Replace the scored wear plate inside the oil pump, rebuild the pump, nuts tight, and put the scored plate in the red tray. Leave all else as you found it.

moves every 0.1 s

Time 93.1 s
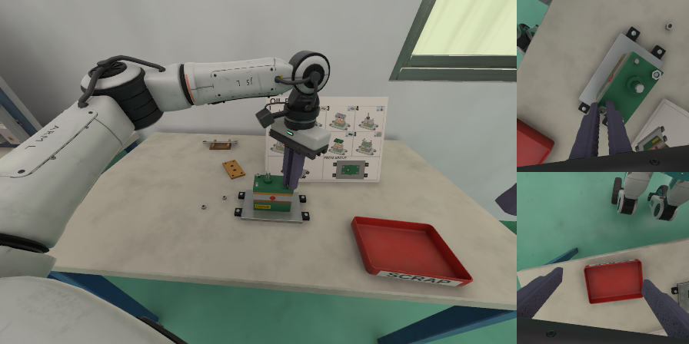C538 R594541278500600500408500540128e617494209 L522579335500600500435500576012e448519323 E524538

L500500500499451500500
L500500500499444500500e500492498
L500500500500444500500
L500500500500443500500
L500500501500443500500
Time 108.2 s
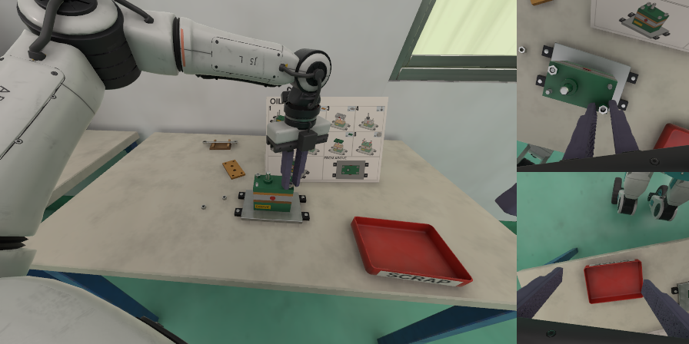C538 R594541278500600500408500540128e617494209 L522579335500600500596500526021e451500315 E524538

L500500500500556500500
L500500500500557500500
L499500500500557500500
L500500500500556500500
L500500500500556500500e499508504
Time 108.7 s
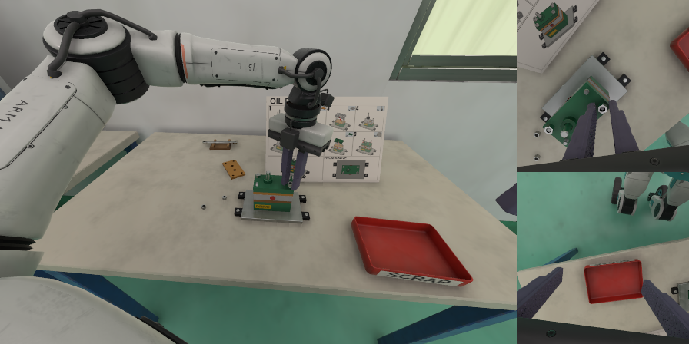C538 R594541278500600500408500540128e617494209 L522579335500600500568500427021e449506318 E524538

L500500501500557500500
L500500500500557500500
L500501500500556500500
L500500500500556499500e498507503
L500500500500557500500
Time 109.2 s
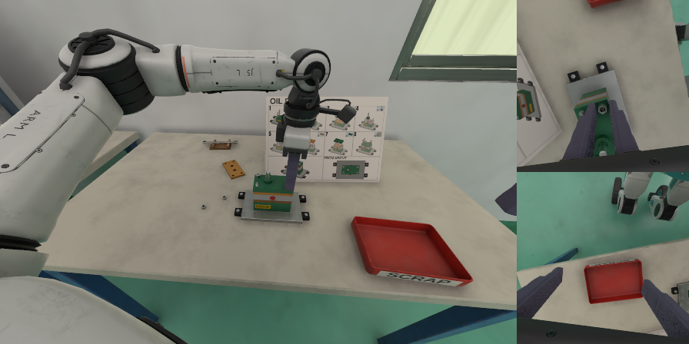C538 R594541278500600500408500540128e617494209 L522579336500600500477500403021e448511320 E524538

L500500500500557500500
L500501500500556500500
L500500500500556500500
L500500500500557500500e500503501
L500500500500557500500
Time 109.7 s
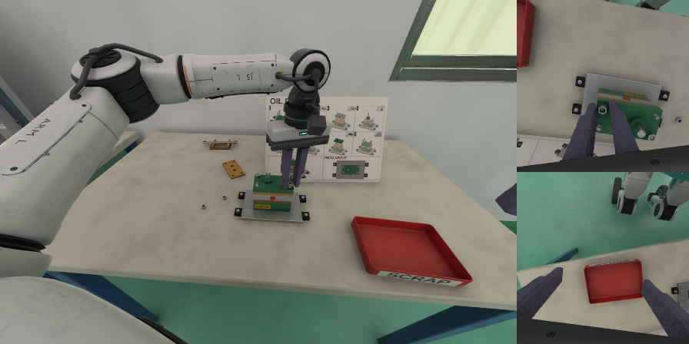C538 R594541278500600500408500540128e617493209 L522579335500600500403500476021e448515322 E524538

L500500500500556500500
L500500500500556500500
L500500500501557500500
L500500500501553500479
L500501500500532501500
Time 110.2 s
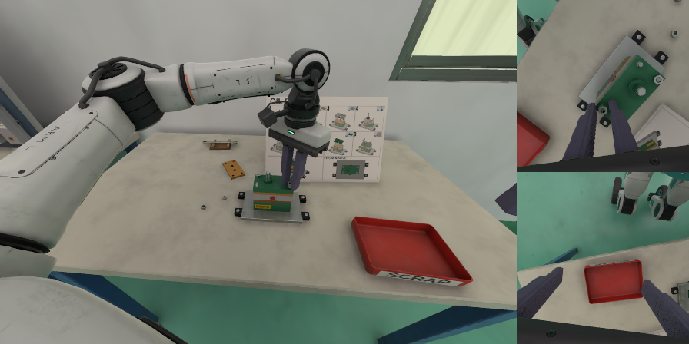C538 R594541278500600500408500540128e617494209 L522579335500600500432500573021e448519323 E524538

L500500500500511501500
hold
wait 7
L499500499
hold
hold
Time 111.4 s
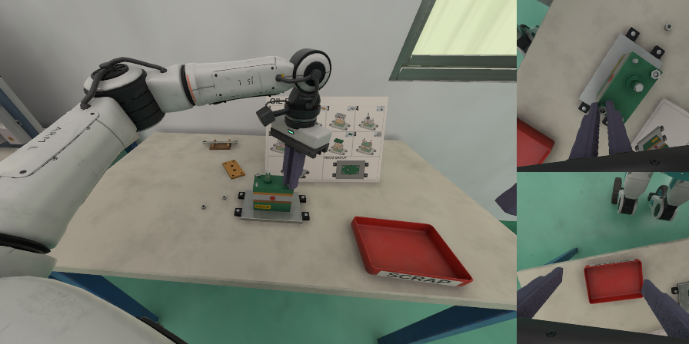C538 R594541278500600500408500540128e617494209 L522579335500600500439500580012e449520323 E524538

L499499499500476500500e498493498
L499499499500451500500
L499499499500443500500
L499499499500443500500
L499499499500443500500
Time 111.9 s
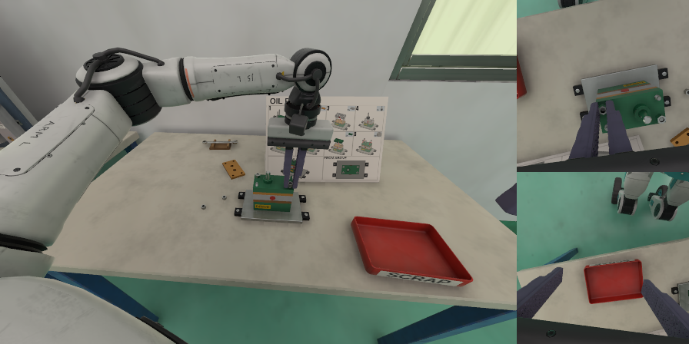C538 R594541278500600500408500540128e617493209 L522579335500600500401500512012e448516322 E524538

L499499499500443500500
L499499499500443500500e499491497
L499499499500443500500
L498499499500443500500
L498499499500442500500
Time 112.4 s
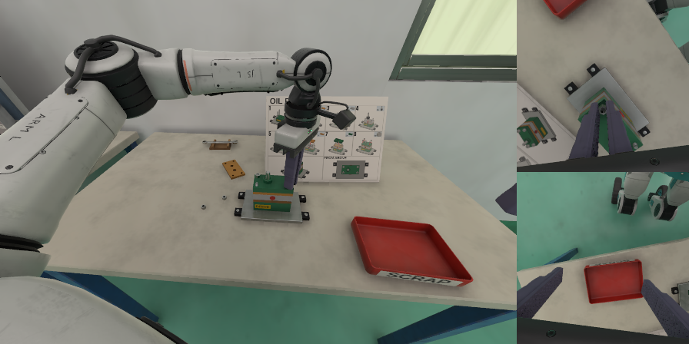C538 R594541278500600500408500540128e617493209 L522579335500600500452500412012e448513321 E524538

L498499499500442500500e499489496
L498499499500443500500
L498499499500443500500
L498499499500443500500
L498499498500443500500e501488495
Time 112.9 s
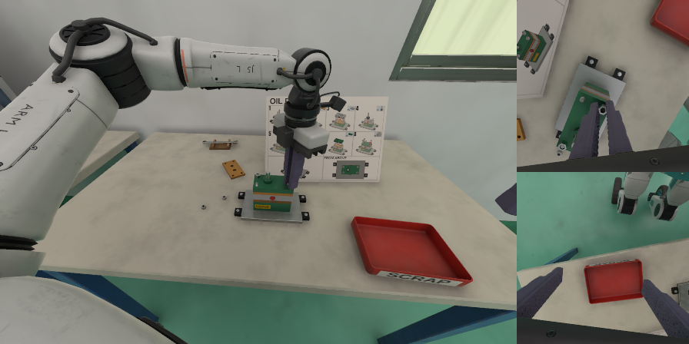C538 R594541278500600500408500540128e617494209 L522579336500600500556500417012e449508319 E524538

L498499498499443500500
L498499498499442500500
L498499498499442501500
L498499498499443501500e504487493
L499499498499443500500
